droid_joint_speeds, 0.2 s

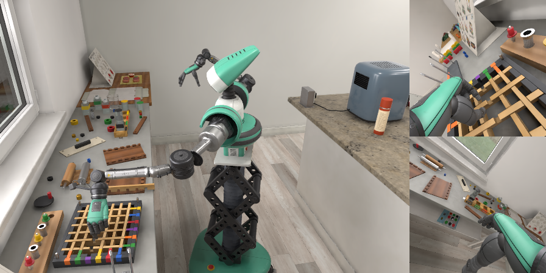R joints 108 106 -65 123 -77 88 -169, 319 -398 332, 1 1 -100, 99 17 1, 96, tips 15 -12 123, 21 106 124, 4 106 125, -13 107 122, -28 104 102. L joints 62 70 -60 58 43 -88 92, 430 701 61, -2 0 -100, 26 -97 0, 8, tips 16 -30 124, 16 -62 126, 7 -44 65, -10 -42 57, -22 -41 52. Torso joints 342. Base. Camera -175 1567 962, 18 -88 -44, -98 -20 -1

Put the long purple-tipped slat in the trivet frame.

[0.00, -0.01, 0.00, 0.00, -0.01, 0.00, 0.01, 0.00, 0.000, 0.000, 0.000, 0.000, 0.000, 0.000, 0.000, 0.000, 0.000, 0.000, 0.000, 0.000, 0.000, 0.000, 0.000, -0.22, 0.55, 0.07, 1.04, 0.24, 0.27, -0.32, 0.91, -0.005, -0.003, 0.001, 0.000, 0.000, 0.000, 0.000, -0.003, 0.021, 0.000, -0.002, 0.009, 0.004, 0.008, 0.015, 0.000, 0.000, 0.000, 0.00]
